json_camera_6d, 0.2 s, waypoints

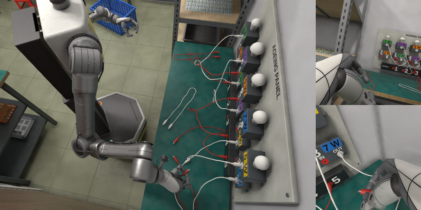R 119 292 840, 54 -13 83, 52 83 -21, 0, tips 18 40 122, 19 63 123, 7 48 67, -11 47 60. L -153 -464 1271, 49 86 14, -85 44 28, 11, tips 17 -32 122, 18 -70 124, 7 -47 80, -11 -44 71. Base. Camera 1868, -2 -45 -90
{"right": {"position": [0.119, 0.292, 0.840], "rotation": [0.660, -0.542, -0.521, 0.518, 0.830, -0.206], "gripper": 0.000, "thumb": [0.018, 0.040, 0.122], "index": [0.019, 0.063, 0.123], "middle": [0.007, 0.048, 0.067], "ring": [-0.011, 0.047, 0.060]}, "left": {"position": [-0.153, -0.464, 1.271], "rotation": [-0.176, 0.256, -0.951, -0.853, 0.442, 0.277], "gripper": 0.011, "thumb": [0.017, -0.032, 0.122], "index": [0.018, -0.070, 0.124], "middle": [0.007, -0.047, 0.080], "ring": [-0.011, -0.044, 0.071]}, "base": [0.000, 0.000, 0.000]}

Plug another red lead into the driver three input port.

{"right": {"position": [0.126, 0.289, 0.831], "rotation": [0.710, -0.431, -0.557, 0.376, 0.901, -0.218], "gripper": 0.000, "thumb": [0.019, 0.054, 0.117], "index": [0.021, 0.050, 0.117], "middle": [0.007, 0.048, 0.068], "ring": [-0.011, 0.047, 0.060]}, "left": {"position": [-0.153, -0.463, 1.271], "rotation": [-0.175, 0.255, -0.951, -0.854, 0.442, 0.275], "gripper": 0.011, "thumb": [0.016, -0.032, 0.122], "index": [0.018, -0.070, 0.123], "middle": [0.007, -0.047, 0.080], "ring": [-0.011, -0.044, 0.071]}, "base": [0.000, 0.000, 0.000]}
